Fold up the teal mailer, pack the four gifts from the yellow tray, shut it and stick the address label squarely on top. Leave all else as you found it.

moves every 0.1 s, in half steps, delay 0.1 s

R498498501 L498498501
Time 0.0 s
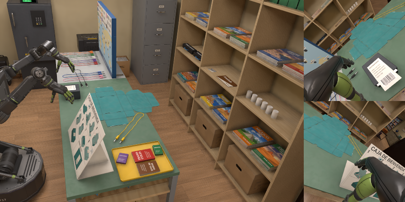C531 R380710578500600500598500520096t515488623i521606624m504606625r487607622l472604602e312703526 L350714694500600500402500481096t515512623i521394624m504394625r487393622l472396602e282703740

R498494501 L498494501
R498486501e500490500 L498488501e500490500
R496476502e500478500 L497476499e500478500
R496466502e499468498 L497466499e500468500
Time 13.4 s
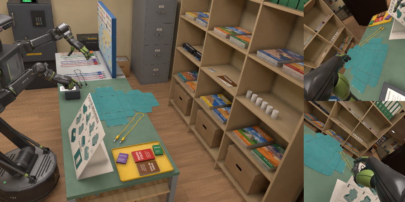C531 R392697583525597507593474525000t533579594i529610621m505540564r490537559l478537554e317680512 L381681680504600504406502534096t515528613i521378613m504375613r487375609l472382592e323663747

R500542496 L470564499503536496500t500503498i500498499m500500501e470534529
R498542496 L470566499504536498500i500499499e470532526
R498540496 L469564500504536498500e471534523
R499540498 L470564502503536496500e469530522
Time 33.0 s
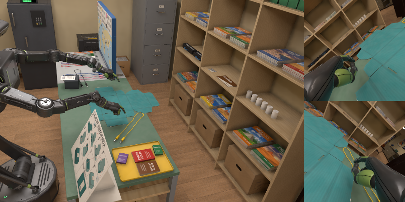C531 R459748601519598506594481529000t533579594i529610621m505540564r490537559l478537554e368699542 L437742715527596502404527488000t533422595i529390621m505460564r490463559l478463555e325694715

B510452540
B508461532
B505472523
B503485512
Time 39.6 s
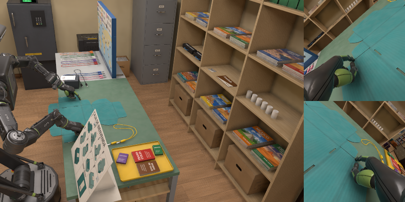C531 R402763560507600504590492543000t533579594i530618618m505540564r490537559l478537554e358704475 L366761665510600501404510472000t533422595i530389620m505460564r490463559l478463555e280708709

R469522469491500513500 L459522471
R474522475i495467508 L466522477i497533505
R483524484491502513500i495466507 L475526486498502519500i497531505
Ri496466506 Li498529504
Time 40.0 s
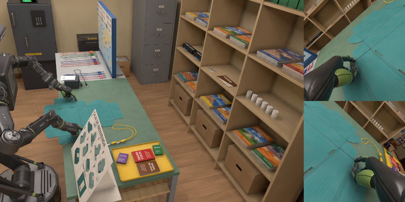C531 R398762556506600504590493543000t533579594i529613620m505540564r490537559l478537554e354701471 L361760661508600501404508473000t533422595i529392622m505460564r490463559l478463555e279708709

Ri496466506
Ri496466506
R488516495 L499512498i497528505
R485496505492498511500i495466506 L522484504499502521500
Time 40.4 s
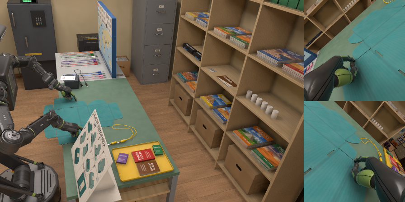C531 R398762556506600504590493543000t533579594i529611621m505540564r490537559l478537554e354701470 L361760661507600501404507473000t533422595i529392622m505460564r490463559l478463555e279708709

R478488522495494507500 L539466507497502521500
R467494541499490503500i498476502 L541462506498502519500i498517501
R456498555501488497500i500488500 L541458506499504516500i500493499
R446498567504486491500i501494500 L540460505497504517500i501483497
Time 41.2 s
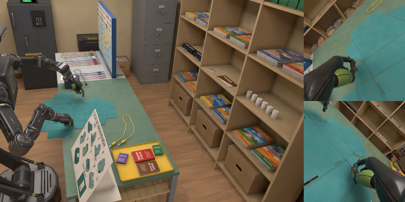C531 R382759576513599508583485554000t533577596i525583626m505540564r490537559l478537554e359713481 L377746663485599497404485476000t533422595i528397624m505460564r490463559l478463555e299704706

Ri502517497
R497500499i501514497
Ri501511497
Ri501508498
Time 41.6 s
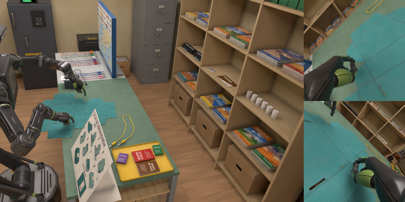C531 R380759579514598510581483556000t533578595i528603623m505540564r490537559l478537554e360716483 L379744663482598497404482477000t533422595i529390622m505460564r490463559l478463555e302703705

Ri501505498
R500500500 L498500501
L498500501
hold
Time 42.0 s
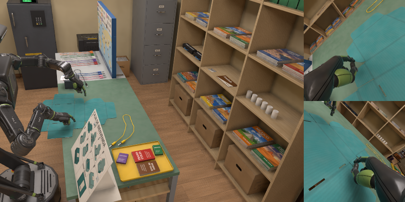C531 R380759579514599510581483556000t533578595i529610621m505540564r490537559l478537554e360716484 L379744663482598497404482477000t533422595i529390622m505460564r490463559l478463555e302703705

R498498501
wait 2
Lt500507507i499501500m500501504r500500501
Lt497527523i496502502m500499526r500505510l501502504
Lt490561531i494503502m499474553r499491545l501502527
Lt486572523i494504502m499441555r496460561l497479550
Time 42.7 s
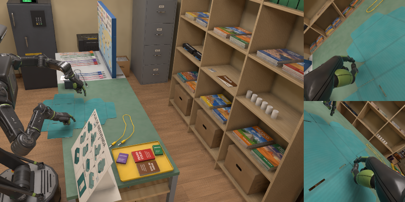C531 R380759580514599510581483556000t533578595i529610621m505540564r490537559l478537554e360716484 L379744663482598497404482477000t533425599i528391622m505461566r490463559l478463555e302703705

Lt486562507i496503501m499443534r498433549l491442546
Lt490538496m500463509l493431520
Lm500481500l498458499
Lm500489500r500485498l502487495
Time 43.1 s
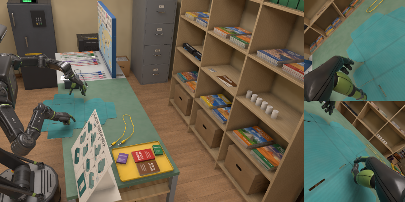C531 R380759580514599510581483556000t533578595i529610621m505540564r490537559l478537554e360716484 L379745663482598497404482477090t517505625i521394624m504405626r488408624l472415610e302703705

Lr500491498l500494497
Lt500501500l500496498
R495500503 L506496499t500490502i500508502m500505500r500504499l500508504
R482504522505496493500 L542484499500504500500t500483502i500517502m500512500r500512500l500506503
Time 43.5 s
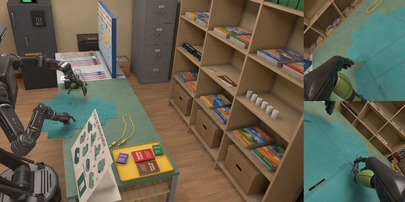C531 R380759580514599510581483556000t533578595i529610621m505540564r490537559l478537554e360716484 L379744663482598497404482477096t515512623i521394624m504394626r488394622l472398603e302703705

R468510543511492486500 L580470500500506500500t500485501i500515501r500512500l500505503e564482475
R461514553513490485500 L598464500500506500500t500497500m500511500r500511500l500504502
R461516553513492485500 L601464501502506499500t500498499m500504499r500505500
R464516549513492485500 L594466500501506497500t500499500m500504500r500503500
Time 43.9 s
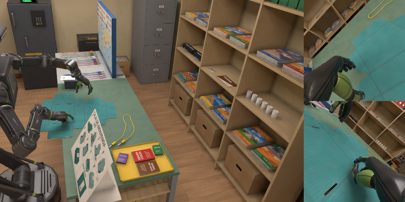C531 R375761587521596517577473558000t533578595i529610621m505540564r490537559l478537554e358723488 L393740664482598497404481480073t515497625i521411626m504406626r488407622l472406607e313700700

R464516545512492487500e484538530 L589470500499504498500t500493500i500502500m500499500
R460524540510494488500e481538529 L592478501500504500500t500499500i500499500m500502500
R460532536508498489500e472540529 L598484500500504500500i500499500
R467530528507498487500e470534521 L584490498i500499500
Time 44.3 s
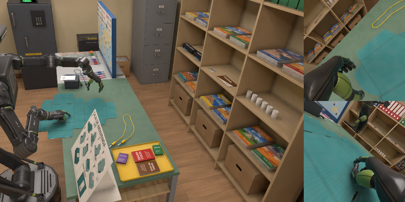C531 R367765598529592526571461559000t533578595i529610621m505540564r490537559l478537554e354733495 L414734664481598497403480484068t515494625i521412626m504409625r488410622l473410609e329695689

R473530518507498487500e472526512 L560494499502502499500
R480528510505498484500i500498501e478520504 L530498503
R488524504504498482500t502496505i500497501
R490524503504498480500t502492508
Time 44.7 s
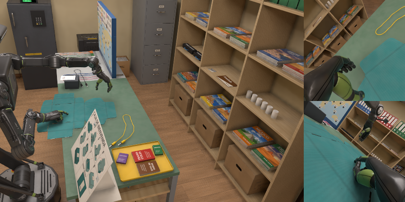C531 R364767602538587532566450556000t531584588i529612620m505541563r490537559l478537554e349738498 L427732663480598498403479486069t515495624i521411626m504411625r488410622l473410609e340691677

R492524502504500480500t503491509i501495502
R494524501504500480500t503490510
R496524500502500481500
R496524500498498487500t502491510i501494503m500498502
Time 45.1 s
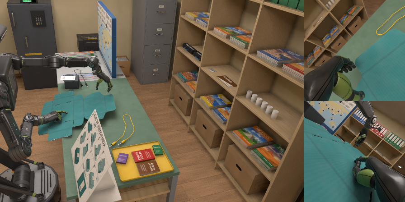C531 R364767603552577538556436552000t532583588i528613620m505541563r490537559l478537554e345740497 L428732664480598498403480486069t515495624i521411626m504411625r488410622l473410609e339691677

Ri501493503
Rt502490511
Rt502489512i502493502m501499502
Rt502488512
Rt502488513i502494502
Rt502487513i501493502m500499502
Rt502486514 L498496501
Rt502485514
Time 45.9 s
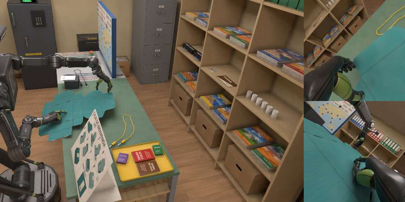C531 R364767603556573539552432552000t532583589i529611621m506540563r490537559l478537554e344740497 L428733664480598498403480486069t515495624i521411626m504411625r488410622l473410609e339691677

Rt502484515
Rm500500502
Rt503483516
Rt503482516 L487520504500504500500
Rt503481517i500494502 L466558512497512499500
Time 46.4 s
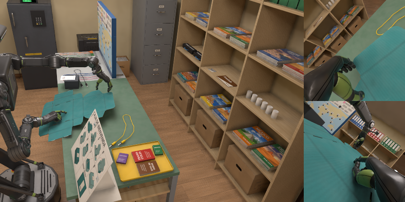C531 R364767603556573540552432551000t532582590i529610621m506539564r490537559l478537554e344740497 L428732664480598498403480486069t515495624i521411626m504411625r488410622l473410609e339691677

Rt503480517m500501501 L452582520497518499500
Rt503480518 L449580519498518501500
R498526496493500504500t503480518 L456554511498514501500
R498526496489500510500t503479518i500497501 L467522501
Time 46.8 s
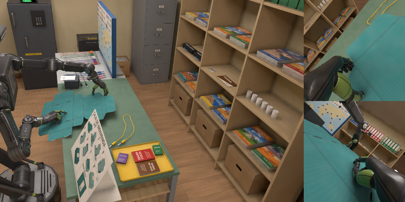C531 R364767603556573540552432551000t532581591i529608622m506540565r490537559l478537554e344740497 L419747667480598499402480497069t515495624i521411626m504411625r488410622l473410609e331701685

R498526496484502517500t503478518m500500499 L476498496499500498500
R498524496479502526500i499499501e517496512 L481490494499500498500
R498522496478502531500t503479517e525492514 L484488495499502498500i502506501
R500524496475502535500i498499501 L486486494499502498500i502509501
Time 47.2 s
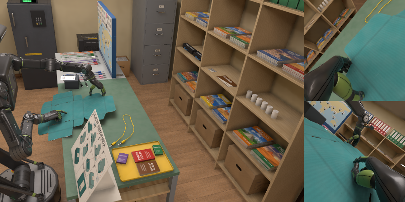C531 R363766603544583535561444555000t532578594i530609622m506540564r490537559l478537554e346740498 L414748668482598499402482498073t515495624i519404624m504411625r488410622l473410609e326703689

R497524495475502535500t503481515 L483482493499502498500i502511501
R497524495476502532500 L479478490i503513502
R496522493478500527500i498498501 L477470489i503514502e489488514
R496522493479500521500 L473462487i503514502e488480517
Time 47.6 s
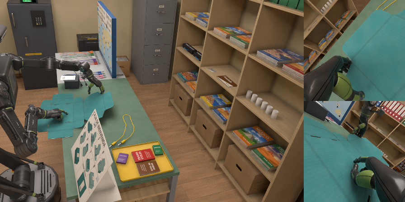C531 R362766603527593526571463560000t533575596i530610622m506540564r490537559l478537554e352738501 L412745667484599499401484498073t515495624i519404624m504411625r488410622l473410609e323702692

R496522493479502517500t502484512i498497501 L468456485i503515501
R496520493479502517500i498497501 L466456486i504516501
R498520492480500514500t501490507i498496501 L462454486501508502500i504515501
R499522494483500511500t500493505i498494502 L453450486499514503500i503512501
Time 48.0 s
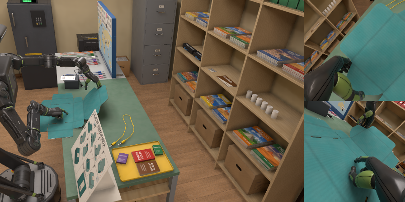C531 R361764603516597518574476563000t535567603i529613620m506540564r490537559l478537554e355737504 L406734666485599499401485498069t515495624i521412625m504411625r488410622l473410609e321698696

R499524494485500510500t500496503i499492503 L442444487499520503500
Rt499498502i499493503 L436442487499526503500i501505501
Rt499500500i500493503 L431444487498526501500i501501500
Rt499502499i500492503 L425450488496524502500i501500500
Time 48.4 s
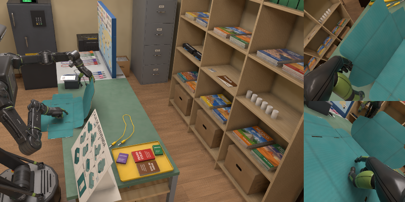C531 R361764602514598516574479564000t534566604i528615619m506540564r490537559l478537554e356736506 L393722664485599501402485513066t515495624i523418626m504411625r488410622l473410609e314694701

R501524493t499503498 L421458490496524502500i500499500
Rt498504498i500488505 L418466492497524499500i500499500
Rt498504497i500487506 L415474495496524497500i499499500
Rt499507495i499486506 L414482498496524497500i499500500
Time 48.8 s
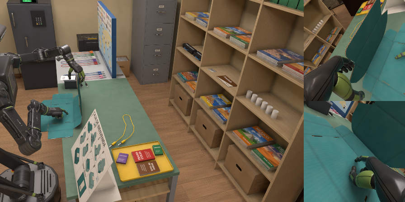C531 R361764602514598516574479564000t533570602i529616619m506540564r490537559l478537554e356736506 L376714662486599502406486530068t515495624i523413626m504411625r488410622l473410609e304692707

R502524495491502504500t500507494i499487505 L413496496494526496500i498500500
R502528495496502500500t500506495i499486505 L414514494493530495500
R500530496496500497500i499485505 L419532494493532495500e402490518
R499530494498500496500i499484505 L425544493494530496500
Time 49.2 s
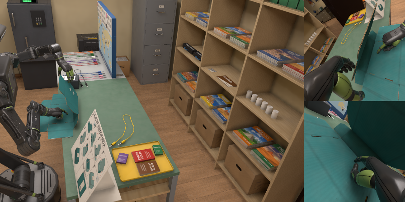C531 R361765602518597519574474563000t532577596i529614620m506540564r490537559l478537554e355737504 L358715660491600501414492550070t515495624i521411626m504411625r488410622l473410609e286691713

R501530493498502496500 L432556494495530498500i500502500
R502530495500502496500i499483506 L439564495496534500500
R500528496499500498500 L449566496496532502500
R499528494496500500500i499482506 L460562495498528501500i500502499
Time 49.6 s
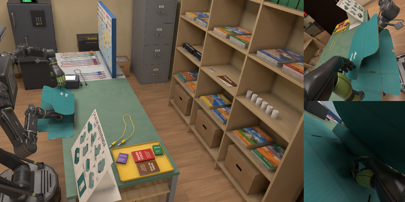C531 R362766603526593525571464560000t532579593i529613620m506540564r490537559l478537554e352738502 L343727659493600499428496569069t515495624i521411626m504411625r488410622l473410609e267688714

L476544496498520501500
R502524495491500504500t501497503i499481506 L491520500501510502500
Rt501496504 L498506501
Ri499480506 Li501502501
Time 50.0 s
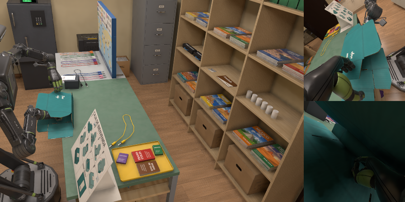C531 R362767603528592527570461559000t532581592i529613620m506540564r490537559l478537554e350739500 L339735659493600499437496577070t515495624i520411624m504411625r488410622l473410609e262688713

R500524496490500507500t501495505i498479506
hold
Rt500494506i498479505 L503502501501500502500i501502501
R499524494487500509500i498478505e513494507 L513486507501492502500t500512500i502489501m500489500r500490500l499490496
R499522494484500513500t500494507i498479505 L532456515504478503500t500517499i501485500m500483500r500485500l500490496
R499522494482500513500t501494507i498479505 L555440520506468504500i501485498
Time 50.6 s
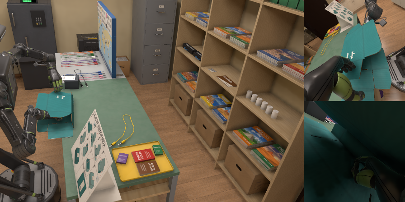C531 R362766603528592527570461559000t533579592i529612621m506540564r490537559l478537554e351738500 L339733659493600499435496576074t515498625i521409626m504409625r488408622l472408608e262687714

R498524492484500513500i498478505 L567444518509468509500i500489496r500492500l500493496
R498524492487500513500 L572456518513468512500
R498524492486500512500 L574462519512470510500i500494497
R497524490486500512500t500497502 L576468527509470509500i500496498
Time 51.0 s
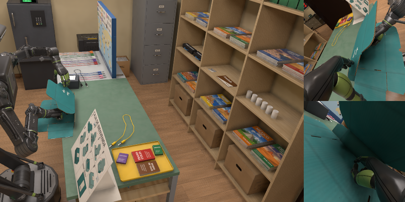C531 R362766603524594524572466561000t533577596i529611621m506540564r490537559l478537554e353737502 L351722664487599502420488558096t515512623i522393624m504394625r488393622l473399604e276691714

Ri498478506 L579474537509470509500
Rt500499500i498477506 L555482548509474509500
L512492559508482512500i500499499
R496512484489502505500t499500500 L483496555507488510500i500501500
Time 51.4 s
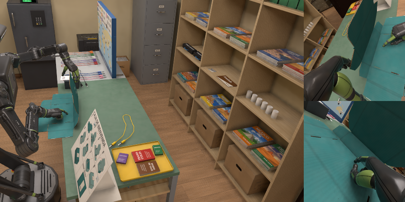C531 R362765603523595523573468561000t533575597i529611621m506540564r490537559l478537554e353737502 L366716672479598504410479539096t515512623i522393624m504394625r488393622l473398604e292691711

R493486472492506502500t499501500i497476506 L477494538505494506500
R494476470496506500500t500502498 L485492519502498504500i500499500
R496484479t500503498i497482503 L493494504501500502500
R499496489496502502500t500502498i498491501
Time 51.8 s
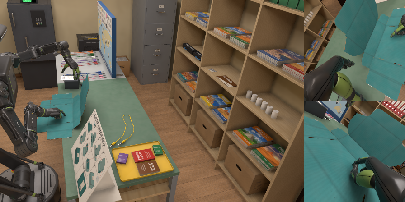C531 R361762600524595521574468559000t532576597i528594626m506540564r490537559l478537554e352737501 L362716681473596506409473533096t515512623i521397625m504394625r488393622l473398604e288689712

Ri499496500
R501500497i499501500
Ri499502499
Ri500506499
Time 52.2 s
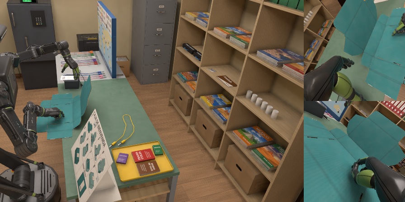C531 R361762599524595520574469559000t533577595i527589626m506540564r490537559l478537554e352737501 L362715681473596506410473533096t515512623i521394624m504394625r488393622l473398603e288689712

Ri500506499 L499496494
Ri501508499
Ri501509498
Ri502511497
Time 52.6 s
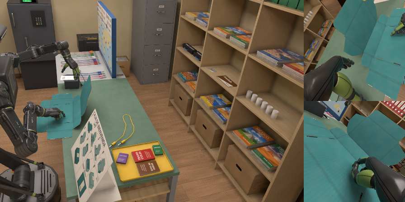C531 R361762598524595520575469559000t533578595i527596625m506540564r490537559l478537554e353737501 L362715680473596506410473533096t515512623i521394624m504394625r488393622l473398603e289689712

R497498499i502511497
hold
hold
hold
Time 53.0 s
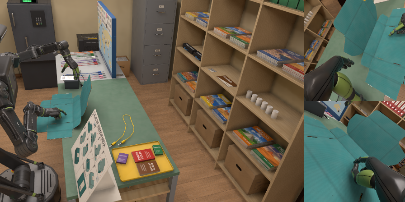C531 R361762598524595520575469559000t533578595i529610622m506540564r490537559l478537554e353737501 L362715681473596506410473533096t515512623i521394624m504394625r488393622l473398603e289689712

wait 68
R503500496498506501500 L492534493503486501500
R504504496497510504500 L483568488503470501500e470508504
R505504497497512504500 L480582487503464501500e466512504
R505502497497514504500 L481580489504464498500
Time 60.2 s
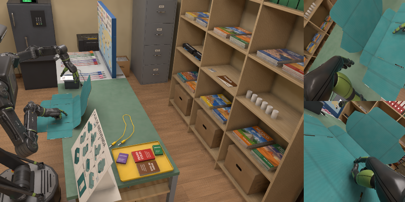C531 R362763598523596518577471557000t533578595i529610622m506540564r490537559l478537554e352738502 L361723679472596504407472523096t515512623i521394624m504394625r488393622l473398603e285690713

R507504496497514504500 L483580488504464498500
R507506496497512504500 L483576488502466499500
R509504496496510502500e504502513 L483572488503470501500
R512506496496510502500i499500500 L484568486503476501500
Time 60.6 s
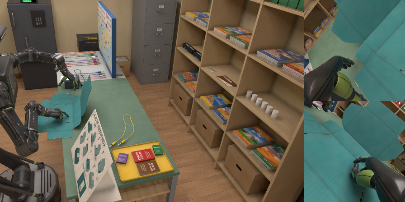C531 R363764598522597513583474549000t533578595i530611621m506540564r490537559l478537554e351740506 L357742677472596498404472494096t515512623i521394624m504394625r488393622l473398603e280695713

R515512499 L486562485502484499500
R520518499 L487554482502492499500
R521518498496502502500 L487534479
R521516498 L489522474499500503500
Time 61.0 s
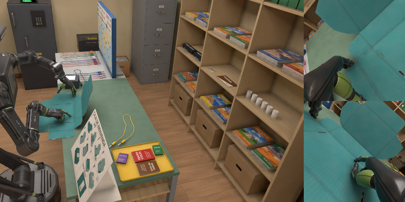C531 R367765598523596513585474546000t533578595i530615619m506540564r490537559l478537554e352740507 L355754674474596497405474483096t515512623i521394624m503395624r488393622l473398603e278699712

R525514496i498493502 L493522472496500506500
R527514491496498504500i498492503 L500520469497500508500m503501502
R530514483 L505520469496500509500
R531514478496498506500i497491504 L508520467m504501503
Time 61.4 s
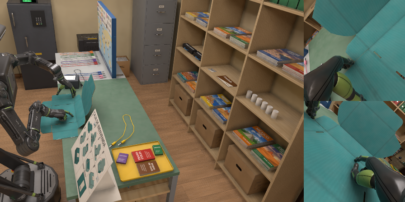C531 R371765598524596513584473547000t533578595i531615619m506540564r490537559l478537554e353738505 L355755671477597497405477480096t515512623i521394624m500394624r487393622l473398603e279701711

R531514478496498506500i495489504 L511520468495500512500m507500503
R531514478496498504500i495488505 L512520470495500512500m508498503
R531514478496498504500i495487505 L512520470495500512500m508496502
R531514478495496507500 L510522470495500512500m507494502
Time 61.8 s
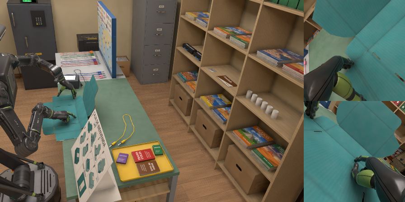C531 R376765594524596514583472549000t533578595i530615619m506540564r490537559l478537554e355734499 L358755666477597497405477477096t515512623i521394624m501399625r487394622l473398603e284704710

R531514478i495489504 L511522468m507492501
R532516475494498505500i496489504e512474479 L511522468495502512500m508491501
R532518475494498505500i496488504e512474479 L512522470495500512500m508489500
R531518478495498507500 L511524472495500512500m509488500
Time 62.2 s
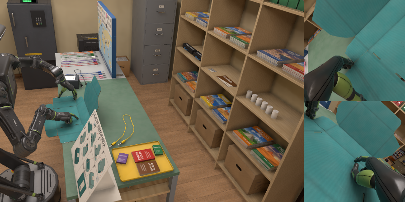C531 R382765591523596515581472552000t533578595i529614619m506540564r490537559l478537554e356729494 L361754662477597497406477474096t515512623i521394624m503400626r488393622l473397603e290707707

R521518483i496488505 L505524479m508486500
L500524487m508485499
R505518493i495488505 Lm507484499
Ri495485505 Lm507483498
